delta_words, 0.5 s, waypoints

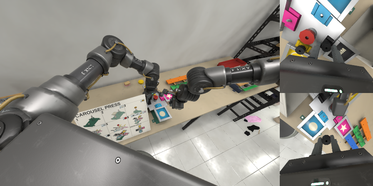R 210 523 331, -3 94 34, 14 -33 93, 27. L 73 624 422, 0 100 0, -73 0 -68, 38. Base. Head 20 52. Camera 727, 0 78 62, 100 0 0

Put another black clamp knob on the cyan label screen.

R up 1 tipaway 0 close 27 L ccw 62 B500500500 E499500
